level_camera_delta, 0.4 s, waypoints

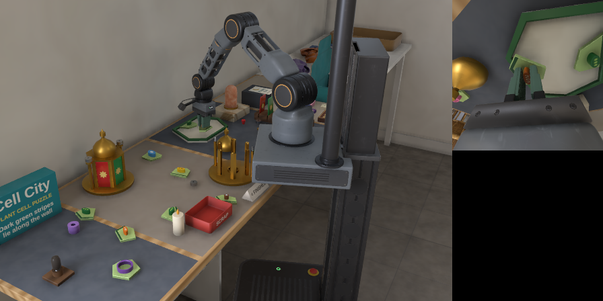R -92 825 1902, 0 100 0, -64 0 77, 13. Base. Camera 1693, 0 45 89, 100 0 0

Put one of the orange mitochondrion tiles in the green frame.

R499514501501500500487 B500500500
